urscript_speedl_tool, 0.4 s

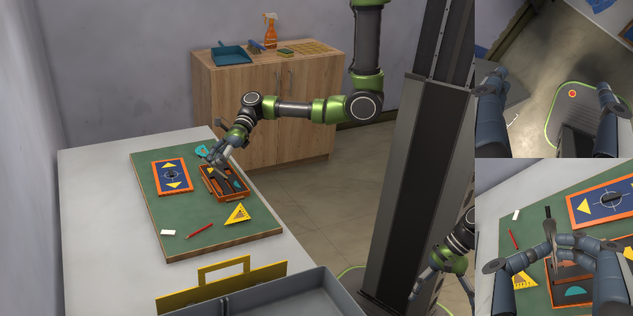R -81 665 1109, -66 68 -33, -21 25 95, 4, tips 0 -11 130, 12 10 131, -12 9 131. L 530 867 748, -9 88 -47, -84 19 51, 126, tips 0 75 145, 12 -74 147, -12 -74 147. Camera 1555, 0 50 87, 100 0 0

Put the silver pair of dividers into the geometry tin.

speedl(in_tool([-0.035, 0.046, 0.003, -0.26, -0.16, 1.54]), a=5) # right
rq_move(255) # right
set_thumb([0.000, 0.000, 0.000]) # right
set_index([0.000, 0.000, 0.000]) # right
set_middle([0.000, 0.000, 0.000]) # right
speedl(in_tool([0.000, 0.000, 0.000, 0.00, 0.00, 0.00]), a=5) # left
rq_move(0) # left
set_thumb([0.000, 0.000, 0.000]) # left
set_index([0.000, 0.000, 0.000]) # left
set_middle([0.000, 0.000, 0.000]) # left
